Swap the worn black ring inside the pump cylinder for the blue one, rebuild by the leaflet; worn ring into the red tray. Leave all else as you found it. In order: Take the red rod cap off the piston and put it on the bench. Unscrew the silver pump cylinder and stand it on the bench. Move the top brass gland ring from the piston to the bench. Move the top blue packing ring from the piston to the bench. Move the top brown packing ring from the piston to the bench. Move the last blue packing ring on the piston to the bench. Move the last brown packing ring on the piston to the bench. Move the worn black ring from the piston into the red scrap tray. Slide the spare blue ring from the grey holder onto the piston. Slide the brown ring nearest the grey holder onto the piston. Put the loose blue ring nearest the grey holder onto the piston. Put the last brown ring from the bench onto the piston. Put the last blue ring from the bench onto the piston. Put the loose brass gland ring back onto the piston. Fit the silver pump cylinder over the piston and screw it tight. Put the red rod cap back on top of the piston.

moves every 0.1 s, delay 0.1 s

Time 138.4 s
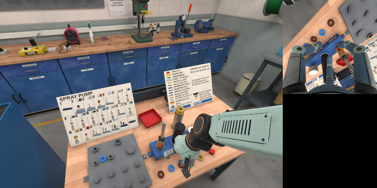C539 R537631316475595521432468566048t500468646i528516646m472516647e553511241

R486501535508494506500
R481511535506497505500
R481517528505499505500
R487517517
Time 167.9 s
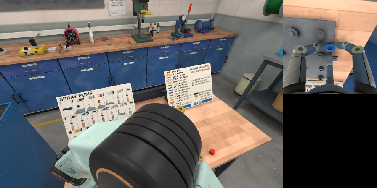C539 R447663291500600500400500509040t500471646i524514646m476514646e502537267

hold
Rt500505500i496497500m503498500
hold
Rt500505500m503498500
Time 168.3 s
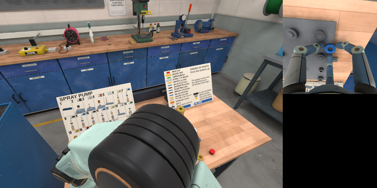C539 R447663291500600500400500509035t500475646i522512647m478513646e502537267

Rt500505500i496498500m504498500
Rt500505500i496498500
Rt500505500i496498500m504498500
Rt500499500i499500500m501499500
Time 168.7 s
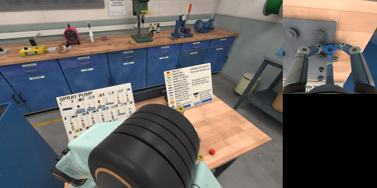C539 R447663291500600500400500509027t500480647i519511647m480512647e502537267

Rt500503498i495497497m505497498
Rt500505497i493495496m507496497
Rt500507498
Ri495496498
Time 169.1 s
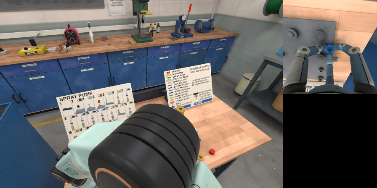C539 R447662291500600500400500509019t500483645i515508645m484509645e502537267

Rt500503499i496498499
Rt500502499i495497498m504497498
Rt500503499i494497498m505497498
R500501500i493496497m506496497
R500500500t500505498i492496496m507496496
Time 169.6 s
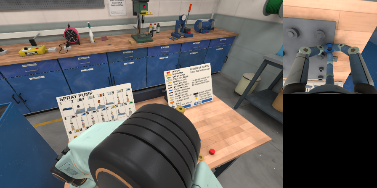C539 R447662291500600500400500509017t500484645i514508645m484509645e502537267

R500499500i491495496m509495496
Rt500507497i490495495m510495495
R500499500
R500499500
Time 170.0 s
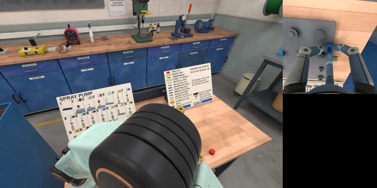C539 R447662291500600500400500509017t500484645i514508645m484509645e502537267

R500498500
hold
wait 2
R500499500
hold
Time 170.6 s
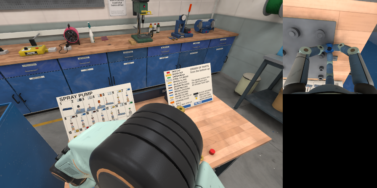C539 R447661291500600500400500509017t500484645i514508645m484509645e503536267

hold
hold
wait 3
R500495500
R500488501
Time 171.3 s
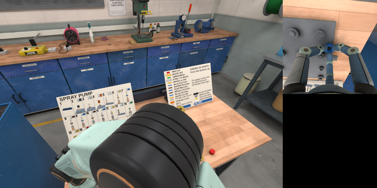C539 R447660291500600500400500509017t500484645i514508645m484509645e503536267

R503479502
R508472505500502500500
R519473511500504500500
R530477517500506500500
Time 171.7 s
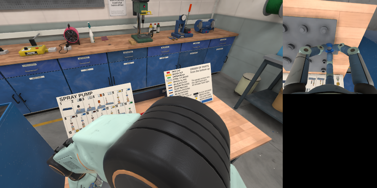C539 R452650293500600500401500512017t500484645i514508645m484509645e510530265

R536479521500507500500
R540479523500508500500
R541479523500508500500
R540479523500508499500
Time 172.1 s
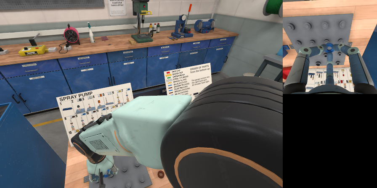C539 R468641303499600500403499524017t500484645i514508645m484509645e524523264

R538477522500509499500
R536473521500509499500
R534468520500509499500
R532465519500510499500
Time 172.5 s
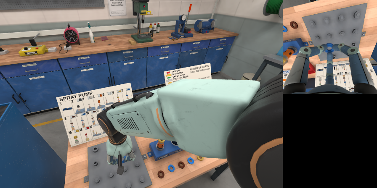C539 R484629312500600500407500537017t500484645i514508645m484509645e535518260

R529462517500510499500
R527461515500510499500
R526459515500510500500
R526460515500510500500
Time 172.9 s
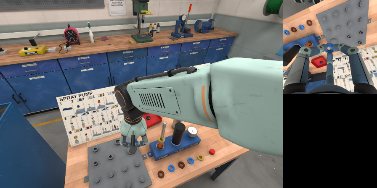C539 R497611319499600500414499551017t500484645i514508645m484509645e543515254

R528461516500510499500
R529463516500510499500
R533469519500508499500
R536478521500505499500
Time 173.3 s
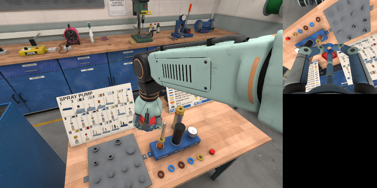C539 R510595327500600500422500562017t500484645i514508645m484509645e548513251

R536487521500503500500
R532495518
R522499513500501499500
R513500508
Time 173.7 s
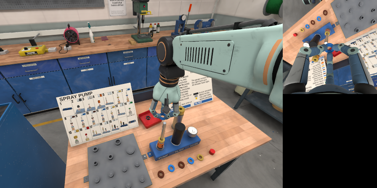C539 R523592334499600500424500565017t500484645i514508645m484509645e549514253

R506501504
hold
R500500500
hold
hold
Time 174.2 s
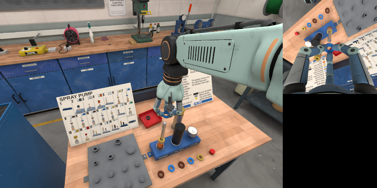C539 R525592335500600500424500565017t500484645i514508645m484509645e549514253

R500506500
R500512499
R500519499
R500522499
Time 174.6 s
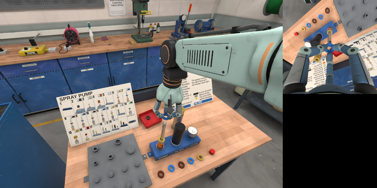C539 R525598335500600500424500565017t500484645i514508645m484509645e549514254

R500519500
R500513500
R500510500
R499509500
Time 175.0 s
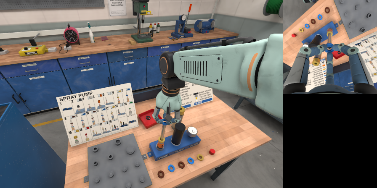C539 R525604335500600500424500565017t500484645i514508645m484509645e548515256

R500509500
R500509500
R500509500
hold
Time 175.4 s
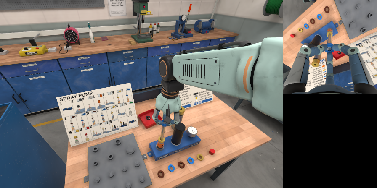C539 R525605335500600500424500565017t500484645i514508645m484509645e548515256

hold
hold
R500510500
R500517500
R500525500
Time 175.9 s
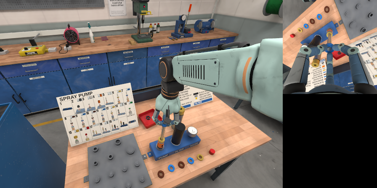C539 R525607335500600500424500565017t500484645i514508645m484509645e548515257

R500531500
R500534500
R500535500
R499534500
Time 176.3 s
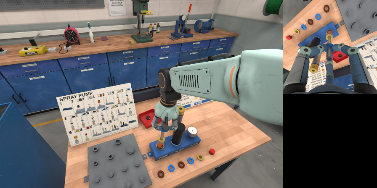C539 R525618335500600500424500565017t500484645i514508645m484509645e547517261

R499531500
R500524500
R500518500
R500511500
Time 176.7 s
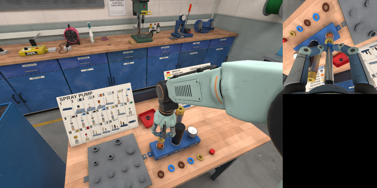C539 R525628335500600500424500565017t500484645i514508645m484509645e546519265

hold
R500505500
hold
R500504500
R500502500
R500500500m510495495
Rt500504498i494496497m507497497
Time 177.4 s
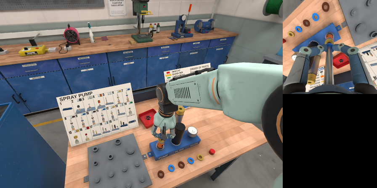C539 R525629335500600500424500565017t500484645i514508645m484509645e546519265

Rt500498500i501500500m501500500
R500498500t500495501i505503501m497502501
R500495500t500494502i505503502m496503502
Ri505503502
Ri502501501m498501501
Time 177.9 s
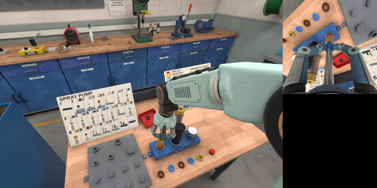C539 R525627335500600500424500565027t500478647i518510646m481511646e546519265

hold
hold
R502498499504500505500t500506500i495498500m504498500
R504497498508499509500
R506497496510499512500i496498500m505498500
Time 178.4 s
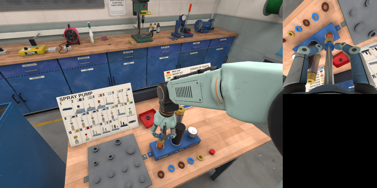C539 R525627335495600504424494565024t500480647i517510647m482510647e548517261

R505498496511500514500t500502499i498499499m502499499
R504500497512500515500i499499500m502499500
R504502497512500514500m501499500
R504505497511500513500
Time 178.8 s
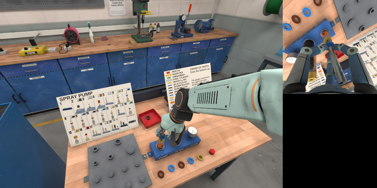C539 R526626334474594521428467561017t500484646i514509647m485509646e552514252

R504506498510500511500
R503507499506500507500
R501506500
R499504500
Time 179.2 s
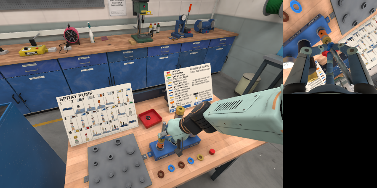C539 R527629333462587532434451557017t500484646i515509647m486508647e552513252

hold
Ri498499499
hold
Rt500504501
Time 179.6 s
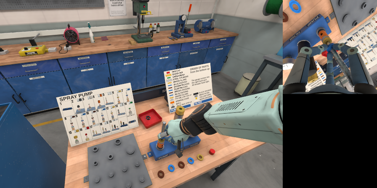C539 R527629333462587532434451556018t500484646i516509647m485509647e553513252

Rt500502499i494496497m504497498
Rt500504498i491495496m507495496
hold
hold
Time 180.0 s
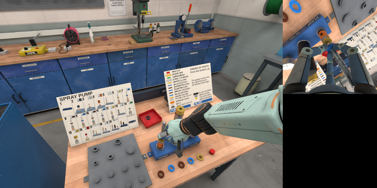C539 R527629333462587532434451556016t500486646i515509647m485509646e553513252

R499506500
R499511500
R499516501
R499518501
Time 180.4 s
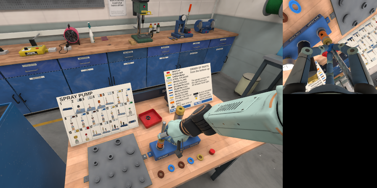C539 R527632334462587532434450556016t500487645i515510647m485508646e552514254

R499517500
R499514500
R499510500
hold
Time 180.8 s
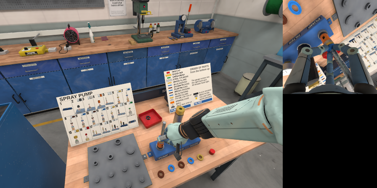C539 R527635334462587532434450556016t500487645i515510647m485509646e552515257

hold
R498506501
R498504501
Rt500499500i494495497m505496498
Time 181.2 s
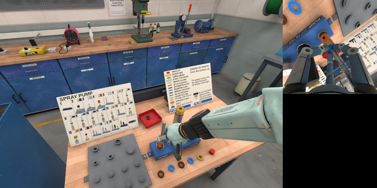C539 R527635333462587532434450556016t500487645i515510647m485509646e552515257

R498504501t500496501i498498499m501499500
R499502501t500494502i501499500m499501501
R499499501m498501501
R499497501t500497501i502500500
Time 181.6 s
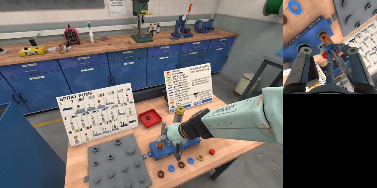C539 R527635334462587532434451557021t500481647i516509647m484509647e552515256

R499495500t500495500i505502499m495503500
hold
Ri503502500
hold
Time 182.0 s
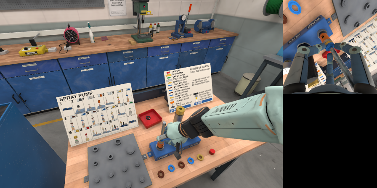C539 R527634333462587532434451557030t500477647i520511646m480512646e552515255

R500499500t500494500i505503500m495503500
R501493499t500492500i507504500m493504500
R503486496
R510483486499500498500
R517483476497500496500i501501500
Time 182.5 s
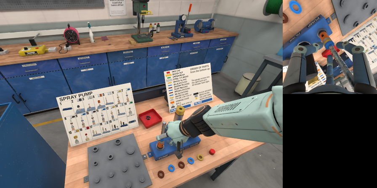C539 R528630332463587531433451557044t500470647i526515646m474515646e553513249

R521486467494502494500
R520491464492504493500
R510502469490507493500
R498512478488510493500
